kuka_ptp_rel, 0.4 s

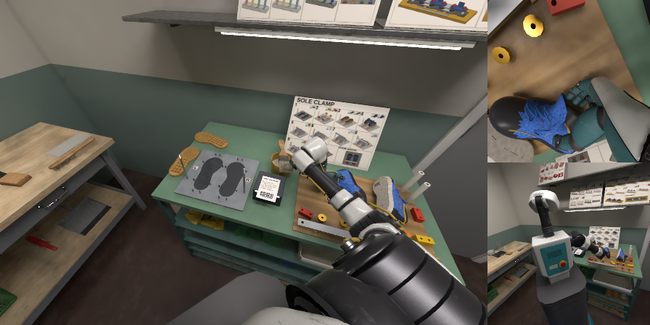R joints 4 46 88 22 -105 -64, 279 -613 67, -46 -78 -44, 22 38 -90, 67, tips 15 6 124, 21 88 125, 3 87 125, -12 88 121, -27 90 109. Torso joints 415. Base. Head -30 45. Camera 64 -47 670, 61 -35 -71, -50 -87 0

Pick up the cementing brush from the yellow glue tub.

PTP_REL {A1 -3.24, A2 9.86, A3 7.11, A4 21.18, A5 2.62, A6 8.06}
SET_middle({middle_x 0.3, middle_y 1.0, middle_z 0.2})
